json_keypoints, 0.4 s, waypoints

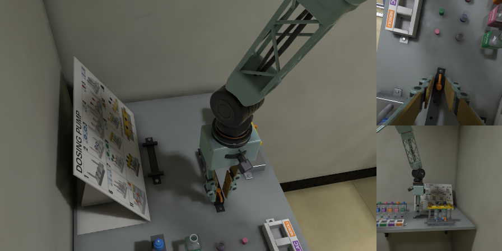R 426 -541 54, 1 0 -100, 100 7 1, 31. Base. Camera 658 -42 885, -18 -66 -73, -98 22 4
{"arm": {"points": [425.8, -540.8, 173.9, 401.2, -542.7, 53.7, 451.8, -539.0, 54.0]}, "base": [0.0, 0.0, 0.000]}

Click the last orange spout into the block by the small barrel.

{"arm": {"points": [425.8, -540.8, 173.9, 412.7, -541.8, 53.8, 440.3, -539.8, 54.0]}, "base": [-0.1, 0.0, 0.000]}
